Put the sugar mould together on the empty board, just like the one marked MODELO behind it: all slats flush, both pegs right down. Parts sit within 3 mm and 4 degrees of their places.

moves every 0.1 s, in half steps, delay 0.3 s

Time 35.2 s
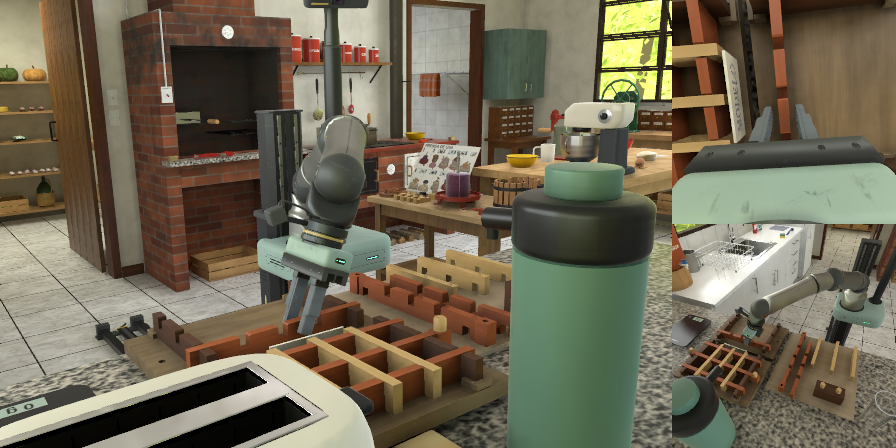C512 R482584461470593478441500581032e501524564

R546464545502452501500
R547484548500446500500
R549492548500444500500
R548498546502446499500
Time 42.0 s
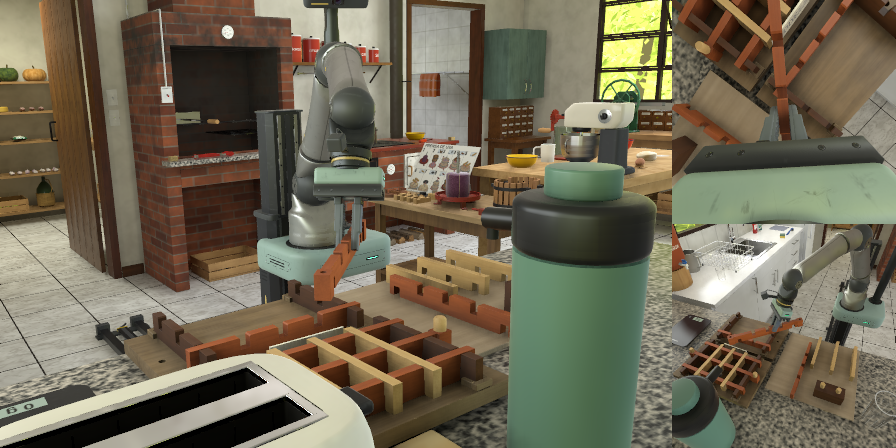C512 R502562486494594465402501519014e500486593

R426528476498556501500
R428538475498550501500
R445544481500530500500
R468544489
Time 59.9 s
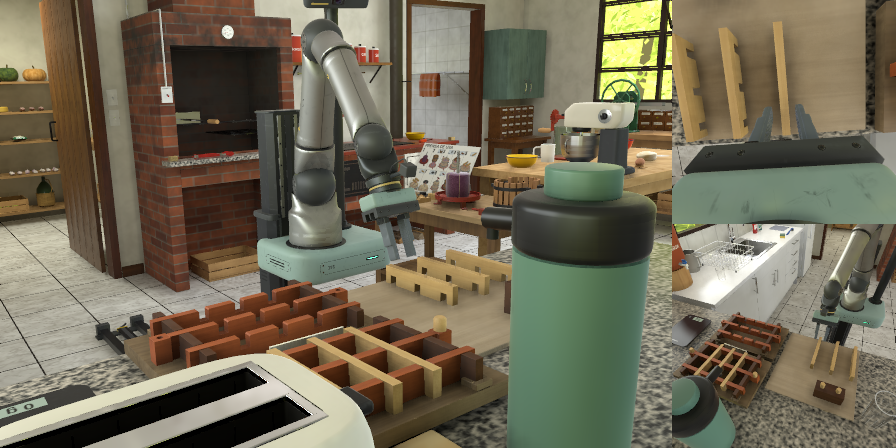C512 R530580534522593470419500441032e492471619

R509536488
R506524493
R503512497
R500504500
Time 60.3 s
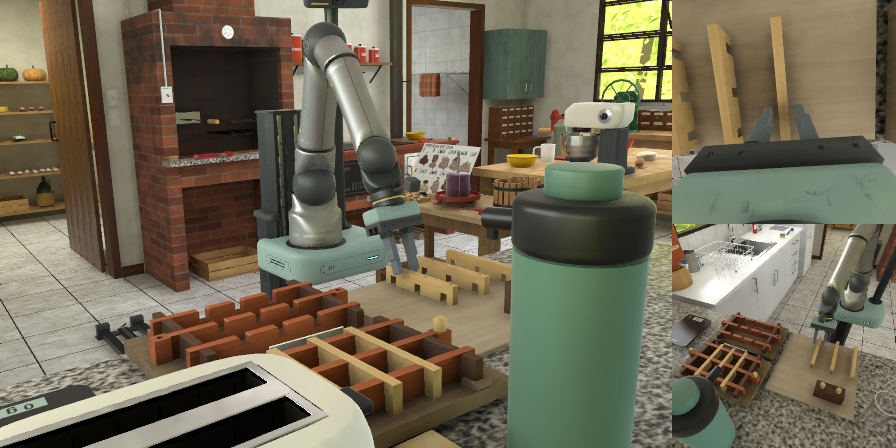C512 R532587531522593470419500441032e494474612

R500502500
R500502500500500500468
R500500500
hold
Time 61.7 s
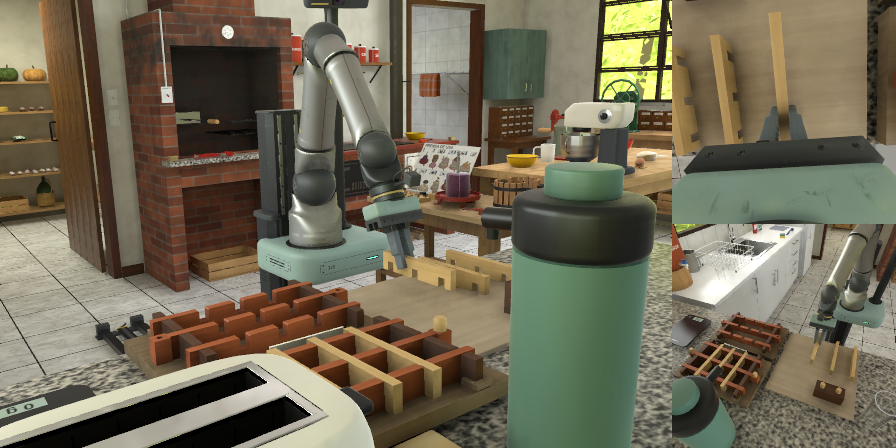C512 R530581528522593470419500441013e493473614

R397490421
R396492423
R394492422
R394492422
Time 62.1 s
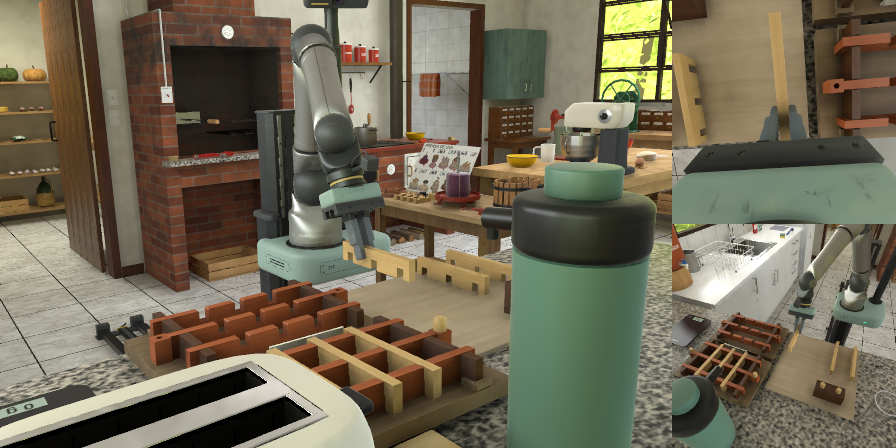C512 R508573512522593471419500441013e485475608

R396492423
R396492423
R395494420
R395502420
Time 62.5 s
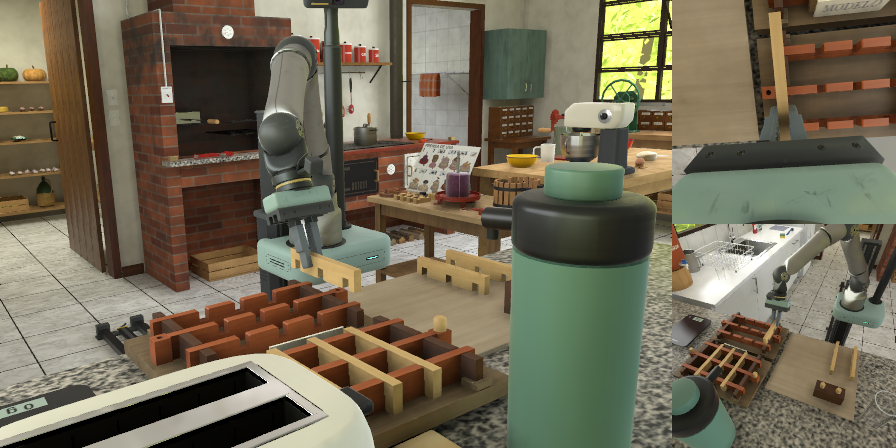C512 R485572494522593471419501441013e476483595

R400510426
R424518443
R450524462
R477520479
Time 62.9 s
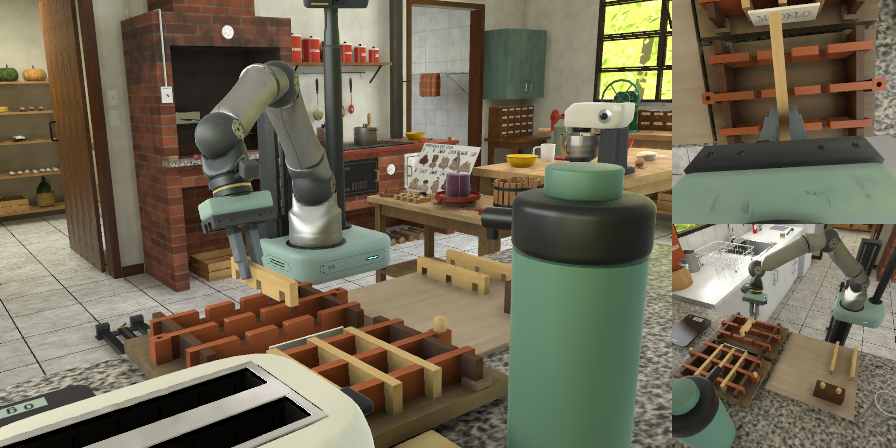C512 R462571477522593471420501441013e466498581

R492512492
R500504500
hold
R500500500
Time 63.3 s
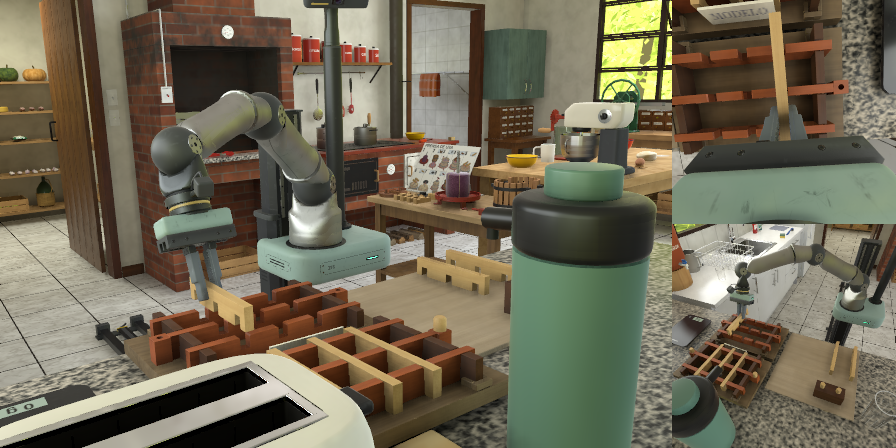C512 R449576468522593471419501441013e459512572

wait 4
R500502500
R502506499
R502510499
R502510501
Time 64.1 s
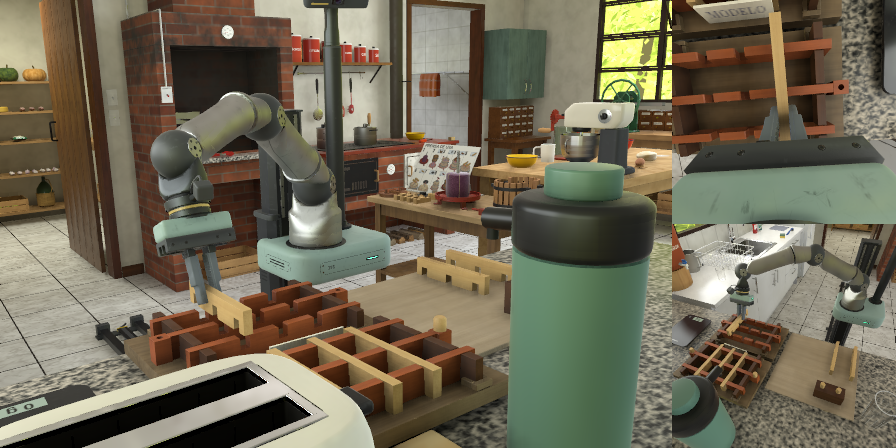C512 R449576468522593470419500441013e459512572

R499508502
R500508500
R500510500
R500510500
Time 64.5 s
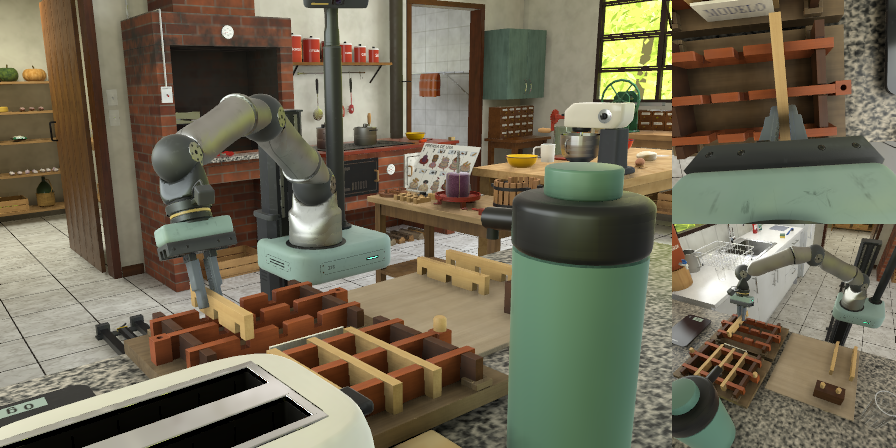C512 R450578467522593470419500441013e460512572

R500508500
R500510500
R500510500
R500510500
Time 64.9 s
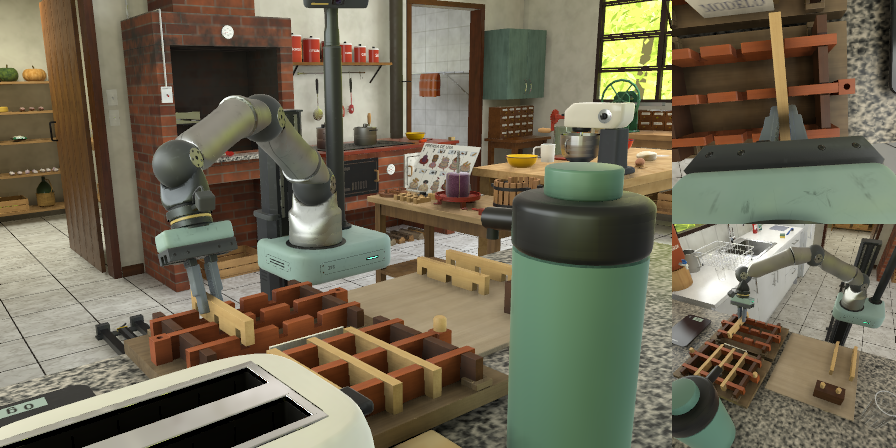C512 R450580467522593470419500441013e459513572

R500510500
R500510500
R500510500
R500510500
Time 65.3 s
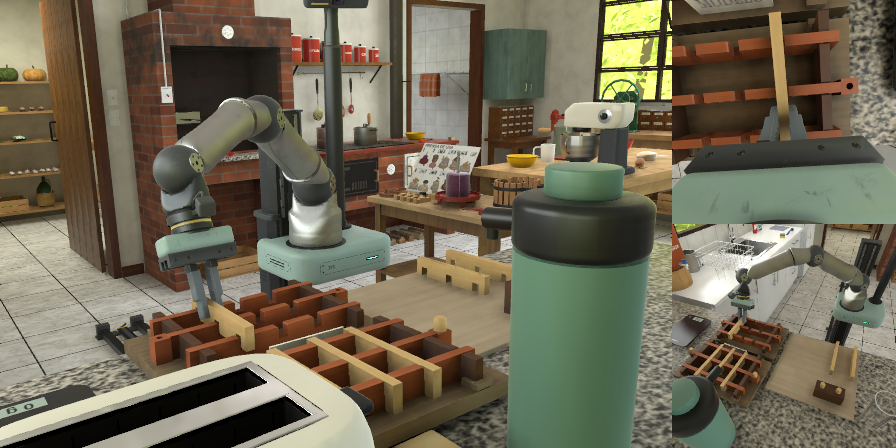C512 R450582467522593470419500441013e459513571

R500510500
R499510502
R499510502
R498508499
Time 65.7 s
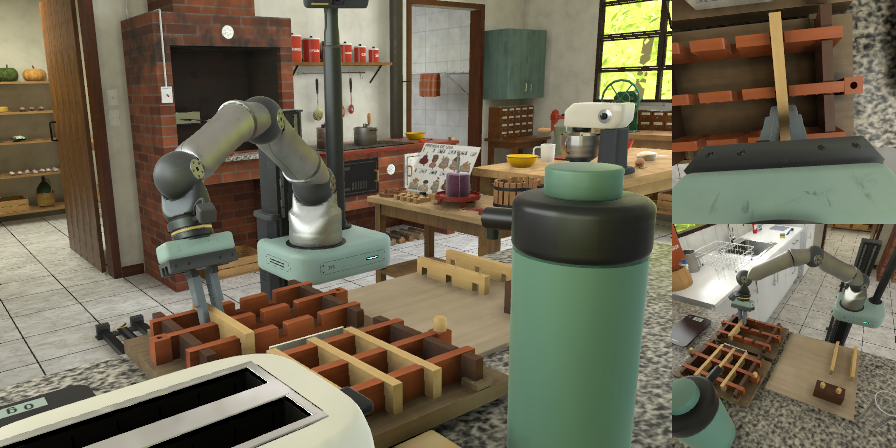C512 R450585467522593470419500441013e459514571

R498506499
R500504500
hold
hold
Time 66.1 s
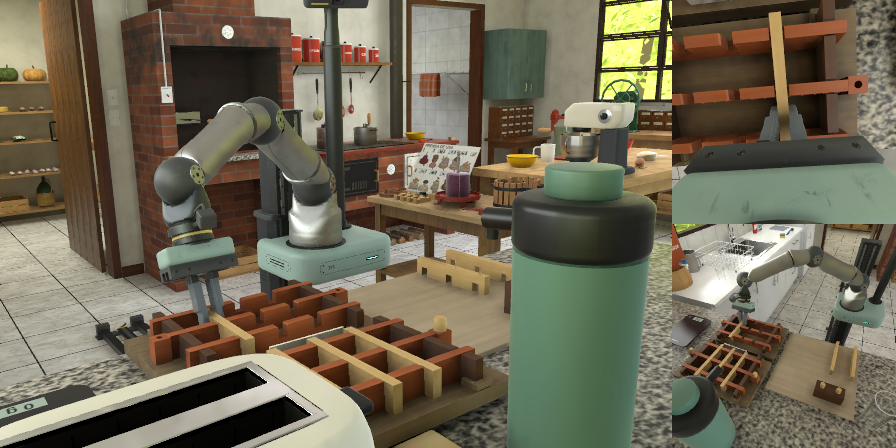C512 R450587468522593470419500441013e459514571

R500502500500500500519
hold
hold
hold
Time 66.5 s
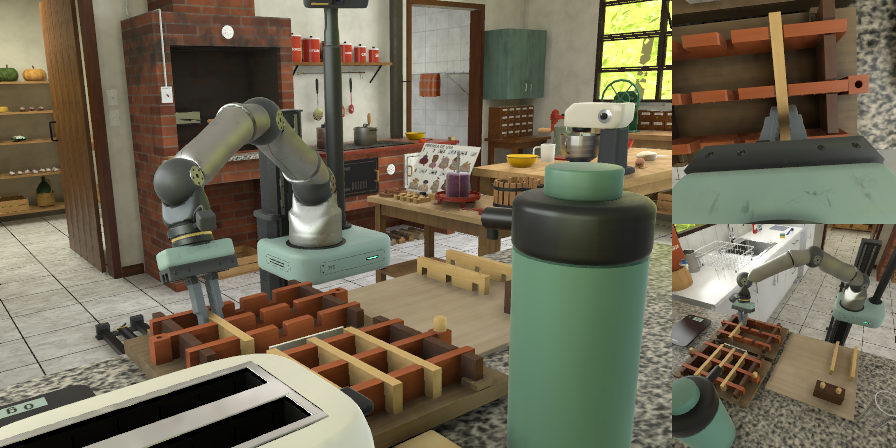C512 R450587468522593470419500441014e459514571

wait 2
R500476500
R503450503
R521424516
R543412534
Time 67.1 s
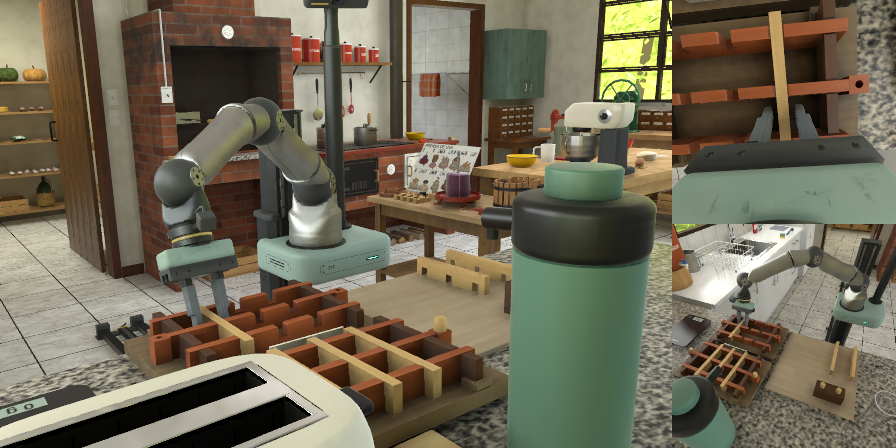C512 R450587468522593470419500441032e459514571

R570428556
R591460572502500501500
R599484578
R599498578
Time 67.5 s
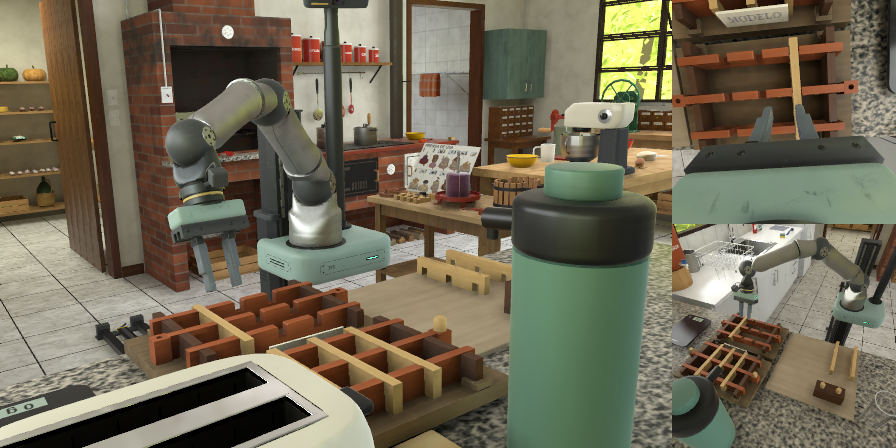C512 R456570473522593470419500441032e462505576

R599504580
R601506581
R601506581
R599508580502500501500
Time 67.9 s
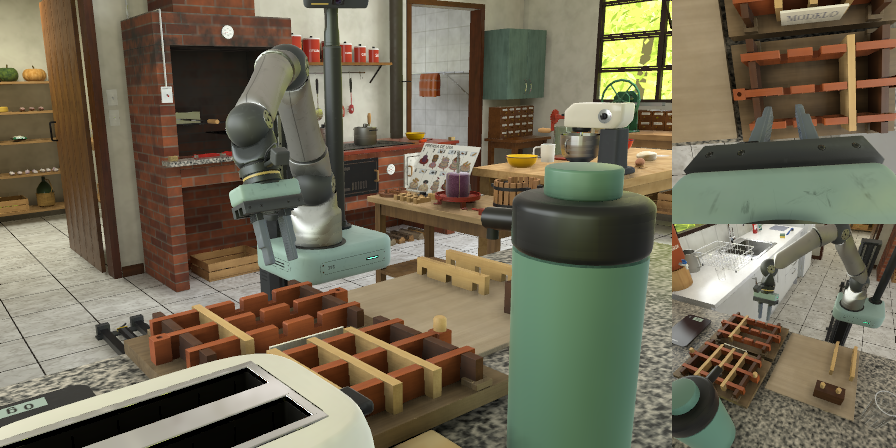C512 R478567490522593470419500441032e472486592

R601508581
R601508581
R599508580
R599506580
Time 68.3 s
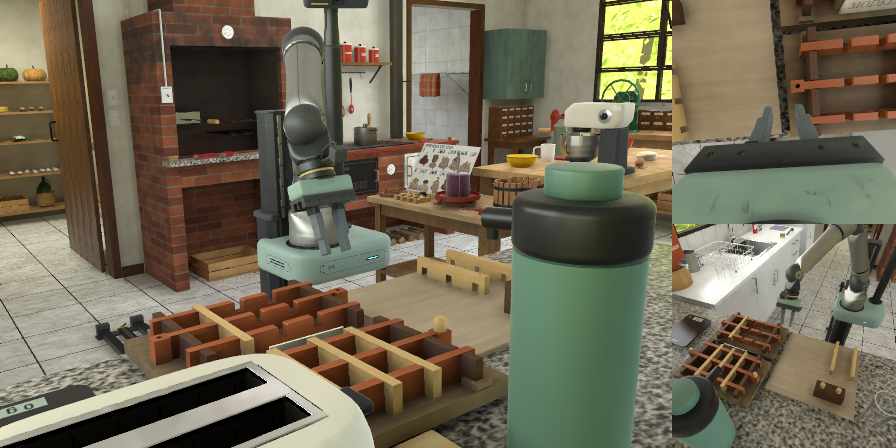C512 R500569508521593470419500441032e481476606

R601508579502500501500
R599512578
R599518578
R592524574
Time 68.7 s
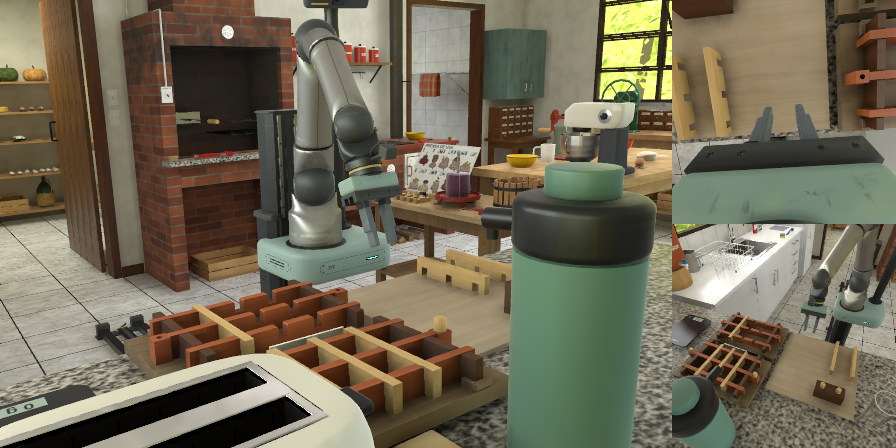C512 R523570526521593470419500441032e488471618

R568530555
R543532534
R521524516
R507514504
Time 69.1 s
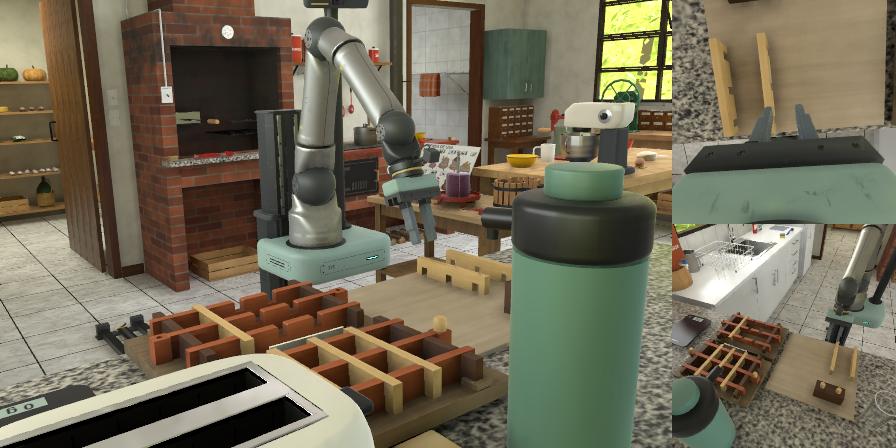C512 R544575543521593471419500441032e494469625

R500506500
R500502500
hold
hold
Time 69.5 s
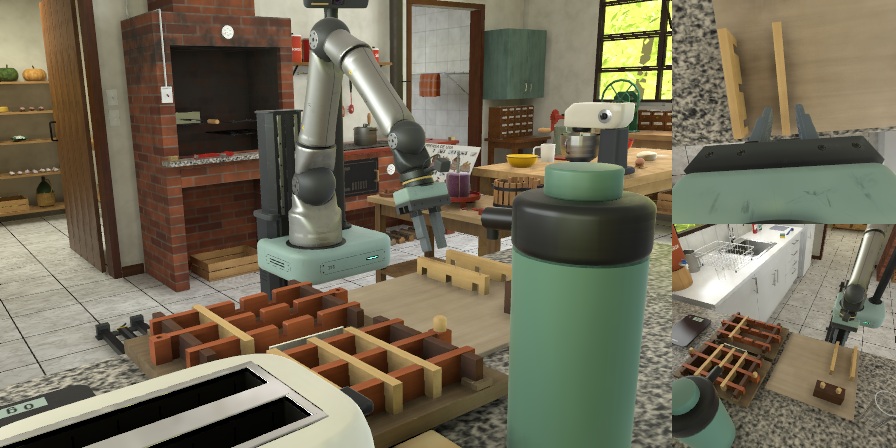C512 R547580546521593471419500441032e497470624

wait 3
R504524493
R510548486
R512550487
R509536490
R504522493
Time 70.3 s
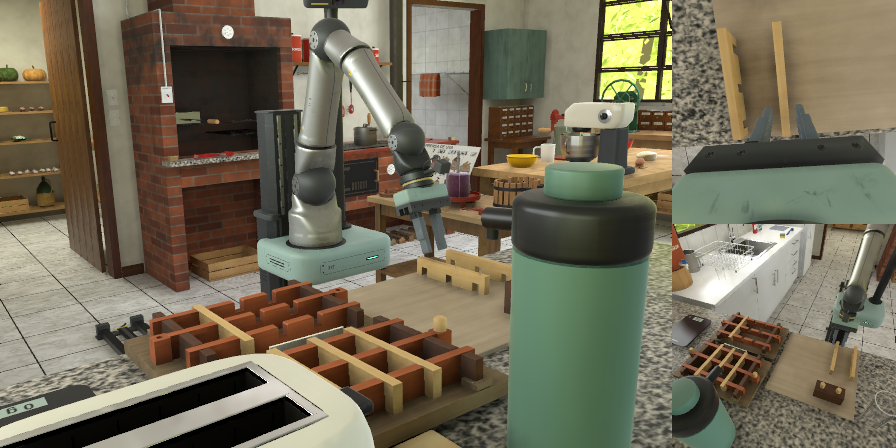C512 R548582546521593471419500441032e498470622

R502512494
hold
R500502500
R500500500500500500468
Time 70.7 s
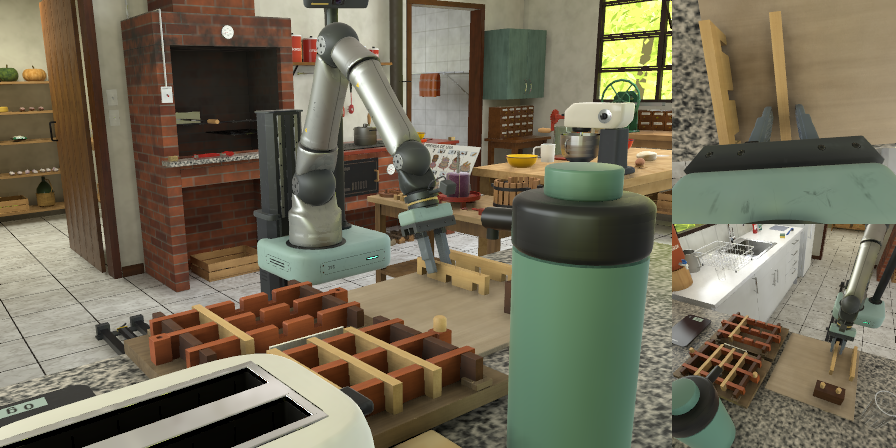C512 R550590543521593471419500441032e501474616

R500500500
hold
hold
hold
